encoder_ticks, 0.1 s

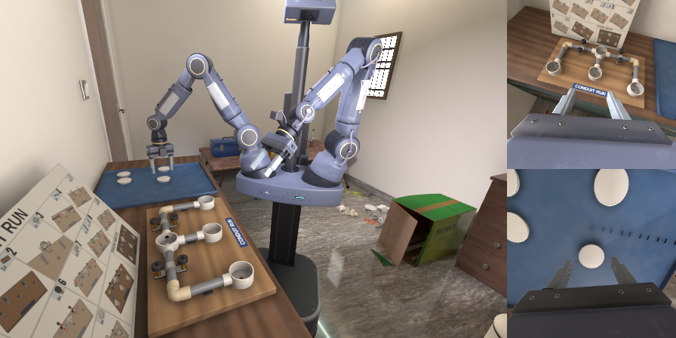R joints 64 16 -17 103 3 41 -134, 132 -598 61, 1 0 -100, -78 62 0, 73. L joints -68 20 -26 125 -34 8 30, 383 -76 222, 51 -47 -72, -67 -74 1, 60. Torso joints 533. Base. Camera 1032 40 478, -91 -19 -36, -22 97 4
2782,2232,1851,3225,2079,2516,526,73,1280,2275,1751,3467,1665,2134,2384,60,533,0,0,2048

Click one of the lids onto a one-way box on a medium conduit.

2785,2250,1855,3230,2085,2495,523,73,1279,2276,1752,3467,1665,2134,2385,60,533,0,0,2048
